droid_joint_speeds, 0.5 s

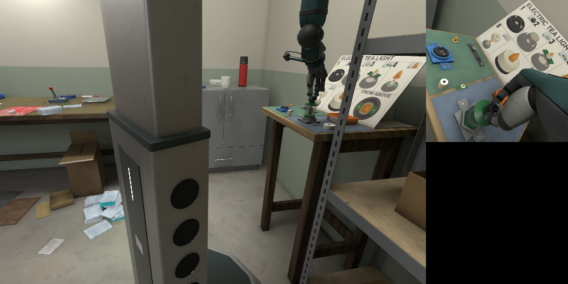R joints 1 76 101 -35 0, 565 2 904, 0 0 -100, 100 -3 0, 7, tips 15 31 124, 15 63 126, 7 44 75. Torso joints 936. Base. Camera -270 -431 1034, 58 73 -36, 79 -61 2

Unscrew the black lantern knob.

[0.00, 0.00, 0.00, 0.00, 0.00, 1.00, 0.000, 0.014, -0.004, 0.002, -0.014, -0.004, 0.000, 0.000, -0.011, 0.000, 0.000, 0.000, 0.000]
